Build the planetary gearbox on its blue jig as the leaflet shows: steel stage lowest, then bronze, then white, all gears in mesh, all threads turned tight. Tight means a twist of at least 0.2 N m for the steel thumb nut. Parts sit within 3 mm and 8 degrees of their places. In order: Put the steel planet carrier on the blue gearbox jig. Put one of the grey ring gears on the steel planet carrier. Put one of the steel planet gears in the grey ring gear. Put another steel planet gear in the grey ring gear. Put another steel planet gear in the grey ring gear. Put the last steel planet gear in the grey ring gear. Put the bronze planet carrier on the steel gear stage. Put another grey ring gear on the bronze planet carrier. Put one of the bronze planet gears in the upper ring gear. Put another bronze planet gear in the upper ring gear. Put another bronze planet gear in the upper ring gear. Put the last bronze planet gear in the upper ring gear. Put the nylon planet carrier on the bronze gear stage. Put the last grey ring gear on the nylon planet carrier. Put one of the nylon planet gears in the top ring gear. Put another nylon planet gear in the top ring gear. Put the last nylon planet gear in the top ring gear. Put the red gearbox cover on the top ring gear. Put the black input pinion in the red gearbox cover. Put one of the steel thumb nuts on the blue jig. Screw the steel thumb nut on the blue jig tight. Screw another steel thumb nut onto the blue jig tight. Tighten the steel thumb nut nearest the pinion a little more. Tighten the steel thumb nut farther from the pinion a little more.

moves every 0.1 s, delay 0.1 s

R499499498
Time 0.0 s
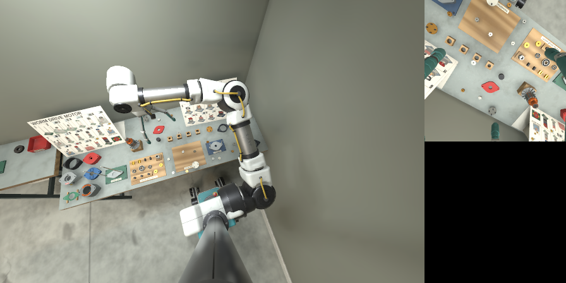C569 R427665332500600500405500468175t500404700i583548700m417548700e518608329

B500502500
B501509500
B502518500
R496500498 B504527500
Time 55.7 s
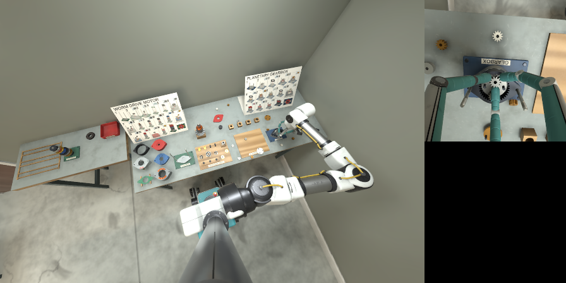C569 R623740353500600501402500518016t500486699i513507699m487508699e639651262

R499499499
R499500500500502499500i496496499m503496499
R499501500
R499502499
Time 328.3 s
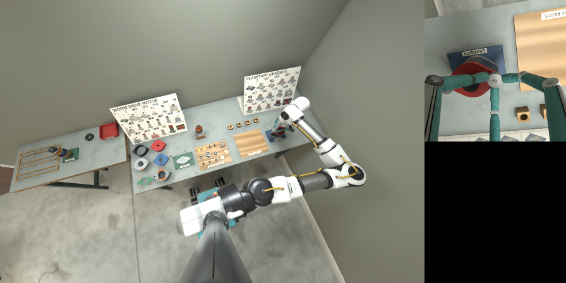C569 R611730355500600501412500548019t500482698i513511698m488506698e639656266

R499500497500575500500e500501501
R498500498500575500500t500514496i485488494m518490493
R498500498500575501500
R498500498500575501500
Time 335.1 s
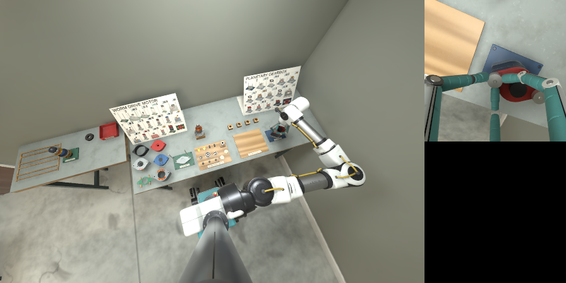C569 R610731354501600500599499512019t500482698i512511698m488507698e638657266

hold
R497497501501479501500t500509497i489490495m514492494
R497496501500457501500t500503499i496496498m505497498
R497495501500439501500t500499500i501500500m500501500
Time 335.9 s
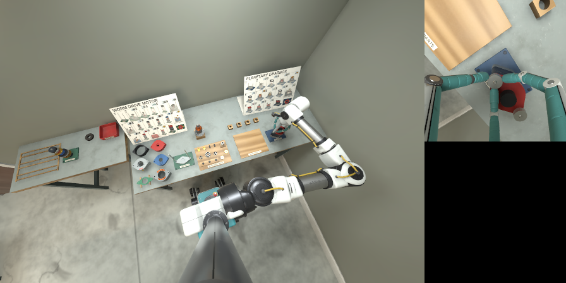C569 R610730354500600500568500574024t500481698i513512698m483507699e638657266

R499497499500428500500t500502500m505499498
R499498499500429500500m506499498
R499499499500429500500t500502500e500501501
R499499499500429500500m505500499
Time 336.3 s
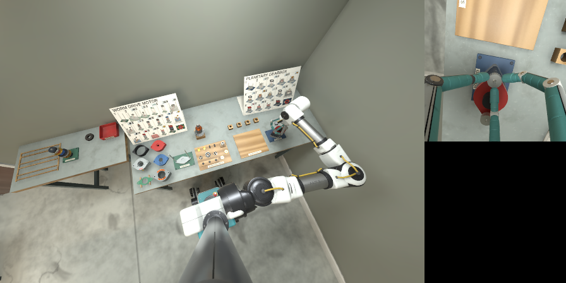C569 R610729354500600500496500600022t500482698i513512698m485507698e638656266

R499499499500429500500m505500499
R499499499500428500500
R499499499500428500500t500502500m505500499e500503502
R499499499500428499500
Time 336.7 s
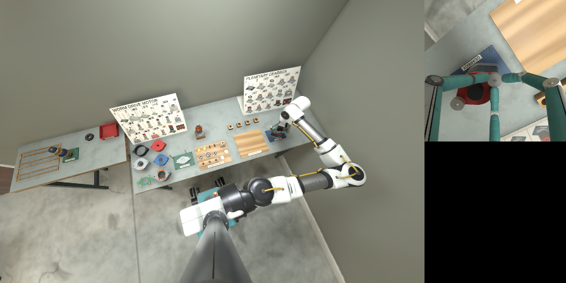C569 R610729354500600500427500569021t500483698i513512698m486507698e638656266

R499499499500429499500
R499499499500429499500m505501499
R499500498500429500500
R499500498500429500500m503501500e500502501
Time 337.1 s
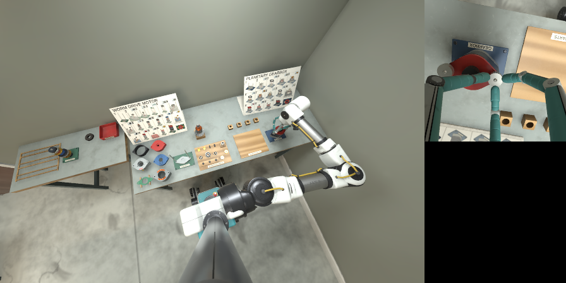C569 R610729354500600500400500498019t500483698i513512698m488507698e638657266

R499501498500429500500
R500502498500428500500t500501499m502500500
R500503499500428500500t500500501i501496500m501500500
R500503499500428500500t500504499i495492498m506496498
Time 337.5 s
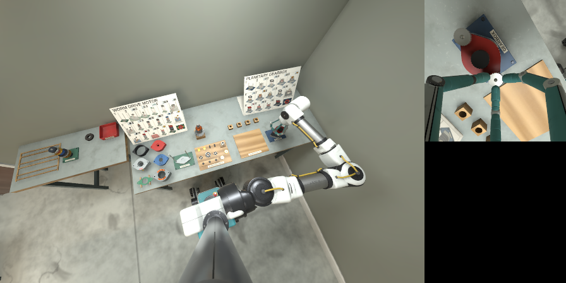C569 R610729354500600500430500428019t500484698i513512698m489507698e639657266

R500504499500436500500t500503500m506496499e500501501
R500504499500473500500t500504499i494494498e500502500
R500504499500516500500m505497499e500503500
R500504500500550500500e500501500
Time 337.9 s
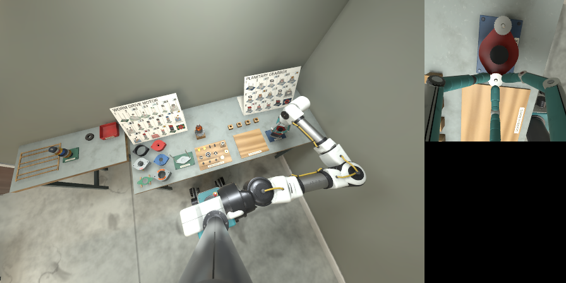C569 R611729355500600500490500400018t500484698i513511698m489506698e639656267

R500504500500567500500e500501500
R501504500500573500500
R501504499500575500500
R501504499500576500500
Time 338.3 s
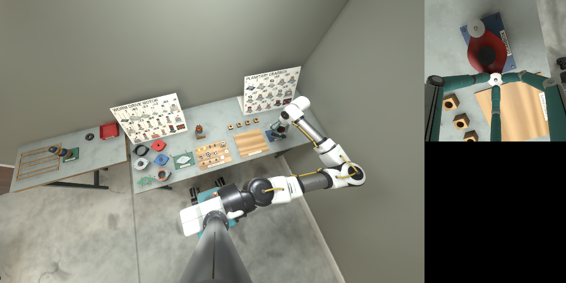C569 R611729355500600500437500423018t500484698i514511698m490507697e639657267

R500504498500576500500i493496498m503496499e500502501
R500504498500576500500
R500504498500576500500
R500504498499576501500i494498499m503497500
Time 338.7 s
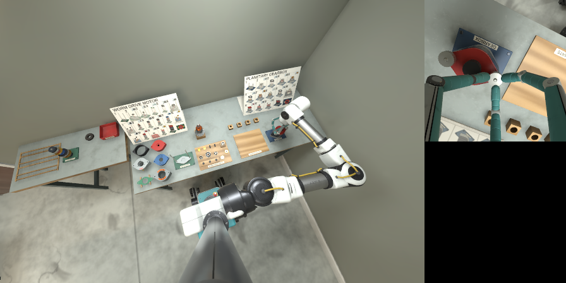C569 R611729355500600501400500493018t500483698i513510698m490506697e639657267

R500504498499576501500e500500501
R499504498499576501500e500502501
R499504498500576500500e500502500
R498504498500576500500e500501500
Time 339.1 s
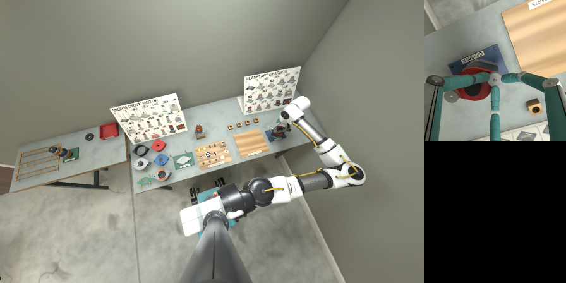C569 R611729355500600500426500567018t500483698i512511698m489506698e639657267

R498504498500576500500e500501500
R498504498500576501500e500501500
R498504498500572501500t500505499i497497500m506496499
R498504499500553501500
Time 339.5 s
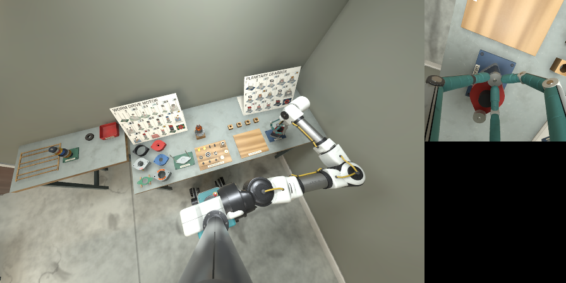C569 R611729355501600500498500600018t500483698i512511698m488506698e639657267

R498504499500532501500
hold
hold
hold
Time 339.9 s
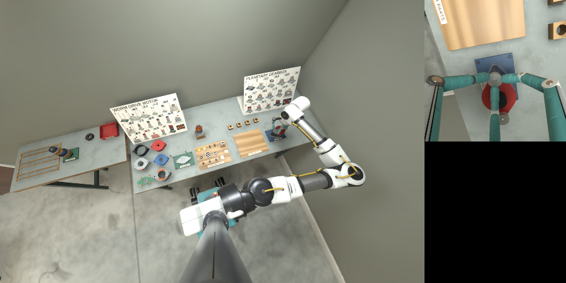C569 R611729355500600500542499591018t500483698i512511698m488506698e639657267

hold
hold
R497503499500478500500t500502499i498498499m503498499
R497502499500455500500t500499500i500500501m500500501
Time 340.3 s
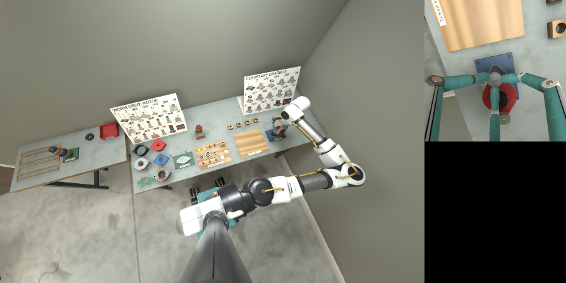C569 R611729355500600501543499590018t500483698i512511698m488506698e639657267

R497501499500436500500i501500500m499501500e500502501
R498500499499429500500t500498500i502500500m500502500
R499499499499427500500t500499500
R499498500500426500500i501500500
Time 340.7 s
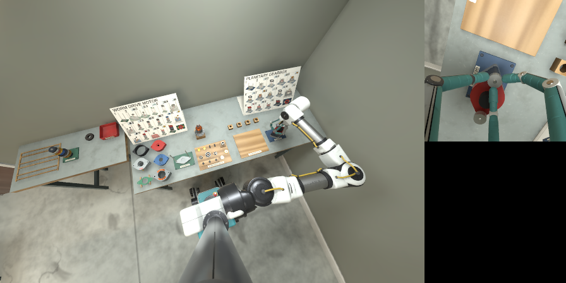C569 R611729354500600500480500598022t500481698i513512699m484505698e639657266

R499498499500425500500e500501501
R499498499500425500500m502501500
R499499499500425500500
R499500499500426500500m502500500
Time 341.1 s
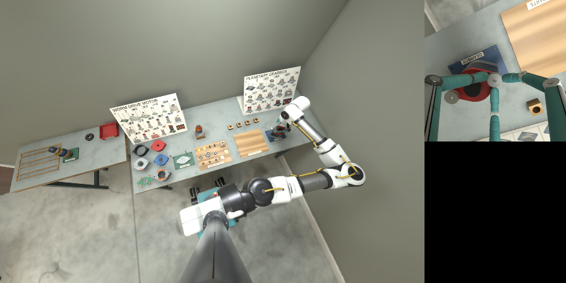C569 R610729354500600500415500552023t500481698i514512699m485508698e638657266

R499500499500426500500m502500500e500500501
R499501498500426500500t500500501i501496501m498502501
R499501498500425500500t500498501i502497501m499501501
R499502498500432500500t500504499i494493498m507496498
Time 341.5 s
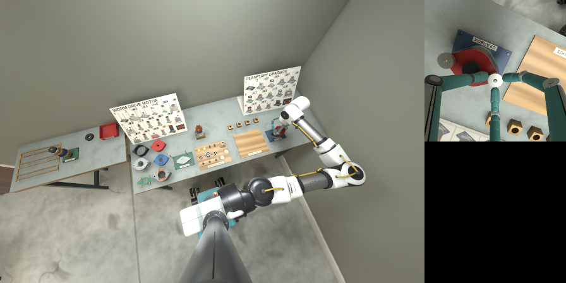C569 R610730354500600500403500475024t500480699i515511699m485509699e638657266

R500501499501470500500t500511496i485490493m516491494e500503501
R500500499501514500500t500515495i480487491m520489492
R500499499501550500500t500508497i488491495m513494495
R500499499500567500500t500508498i487490495m513493495
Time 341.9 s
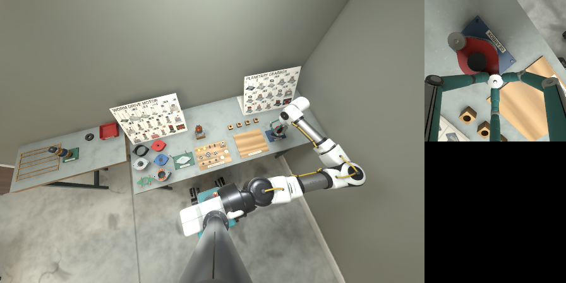C569 R610731354500600500414500449020t500483698i514509699m487508698e639657266

R500499499500572500500t500509497i485491494m514491494
R500499499500574500500i484491494e500501501
R499499499500574500500i484492494
R499499499500575500500t500510497
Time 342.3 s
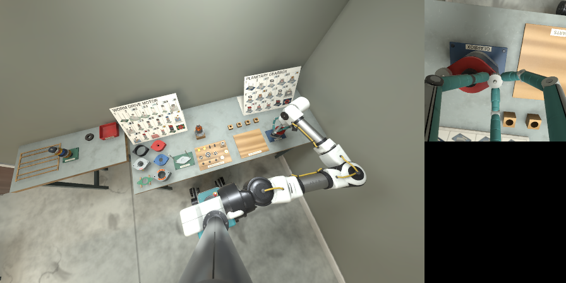C569 R610730354500600500403500524020t500482698i514508699m487508698e639656266

R499499498500575500500i483492494m514491494e500502501
R499499498500575500500
R499499498500575500500t500512497i482491493m516489494
R499499498500575500500t500513496i481491493m517489493
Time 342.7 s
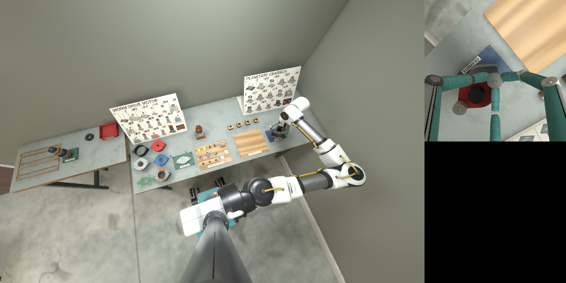C569 R611730354500600500451500587020t500482698i514508699m487508698e638657266

R498499498500574500500e500501502
R498499499500571500500
R498499499500552500500
Ri479493493m516486493
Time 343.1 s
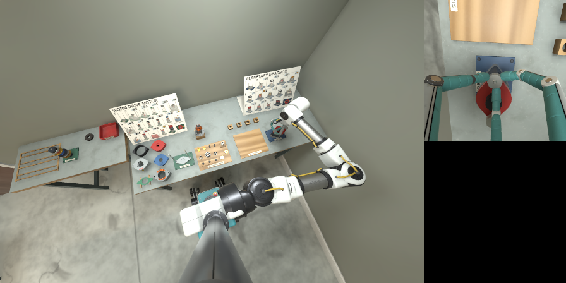C569 R610731354501600500527500596020t500483698i515507699m488509698e638657266

R498499499501513500500i478495493m515484493
hold
hold
Ri478496492m515483492
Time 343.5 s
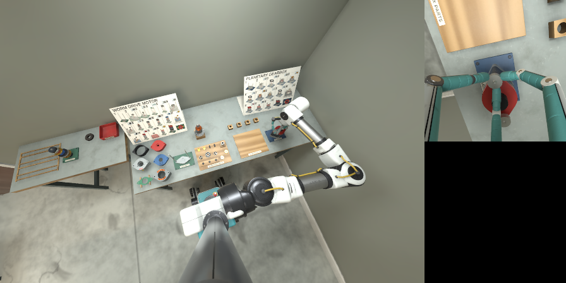C569 R610731354501600500544500590020t500483698i515507699m488510698e638657266

R498499499500500501500
hold
hold
R498498499500500500500i479496493m515482492
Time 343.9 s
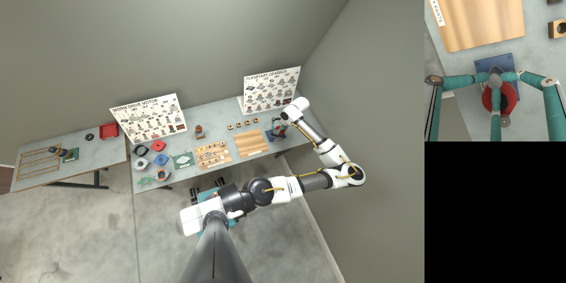C569 R610731354500600500544500590020t500483698i514508698m487509698e638657266

Rt500506499i489498497m508491497
Rt500499500i500499500m501500500
Ri501500500m500501500
hold
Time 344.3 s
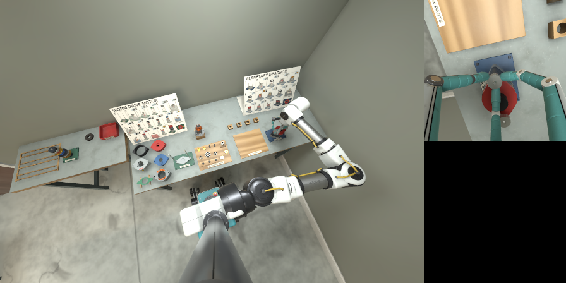C569 R610731354500600500544500590022t500481698i515508699m486510699e638657266

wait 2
R499494499m501499500
R500488499t500501500m501498500
R500484498m502498499
R500483498
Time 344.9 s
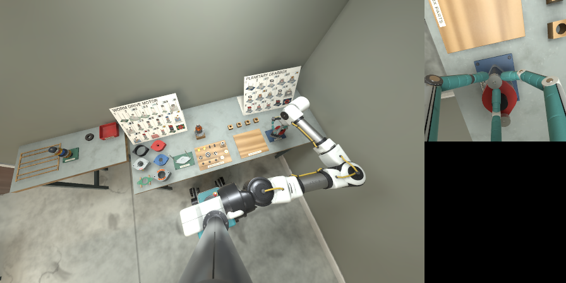C569 R610730354500600500544500590024t500481698i515508699m485511699e638657266

R499488498i501501500m498501500
Rt500499501i502502501m496501501
Rt500498501
Rt500498501i502502501m497501501
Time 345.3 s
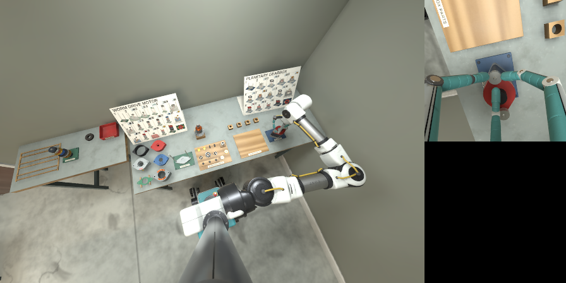C569 R610726354500600500544500590023t500482698i516509699m485510699e638657266

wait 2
Rt500496502i504502501m496502501
Rt500477505i519511505m481511505
Rt500455505i542524505m458524505
Rt500439500i555532500m445531500
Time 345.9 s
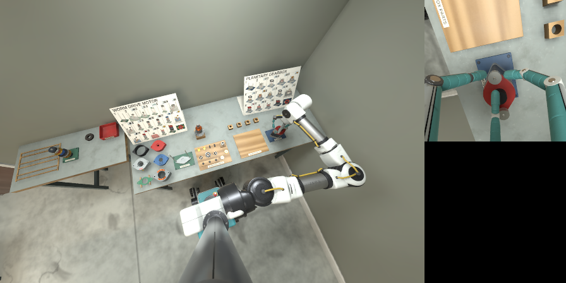C569 R610726354500600500544500590033t500477700i520512700m480512700e638657266

Rt500453496i546526495m455526495
Rt500471495m475514494
hold
hold
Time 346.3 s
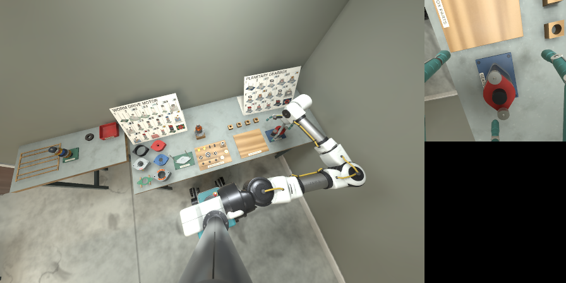C569 R610726354500600500544500590173t500408701i581547701m419547701e638657266

hold
R500498499500493500500t500505500i495497500m504498500
R500498499500485500500t500511500i490495500m509495500
R499498499500479500500t500511500i491495500m510494500
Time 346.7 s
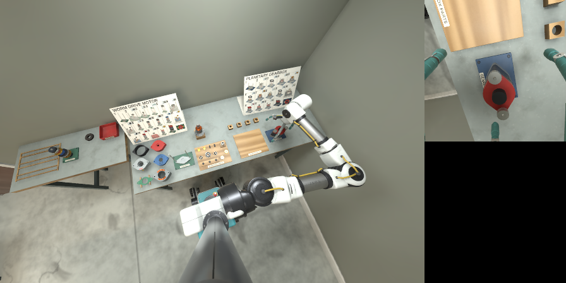C569 R610726354500600500541500591172t500408700i580546700m420546700e638656266

R499499499500477500500t500510499i492495499m509495499
R499499499500476500500t500510499i492495499m510495499e500502501
R499499499500476500500t500511500i491495500m510494500
R499499498500476500500t500512500i490494500m511493500
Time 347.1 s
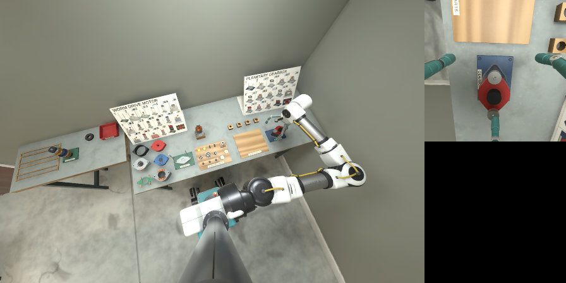C569 R610726354500600500521500598146t500421699i569540700m431540699e638656266

R499499498500476500500t500513500i490494500m511493500
R499500498500476500500t500512500i490494500m511494500
R500500499500476500500t500512500i490494500m511494500
R500499499500476500500t500512500i490494500m511494500
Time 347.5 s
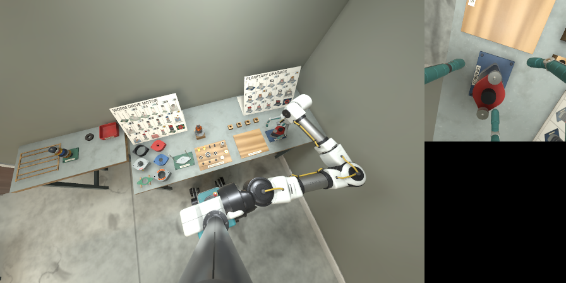C569 R610726354500600500491500600111t500439700i555532700m447530699e638656266

R499499499500476500500t500512500i490494500m511494500
R499499499501476500500t500512500i490494500m511494500e500504501
R499499499501476500500t500512491i490494500m511494491
R499499499500476500500t500512481i490494490m510494481
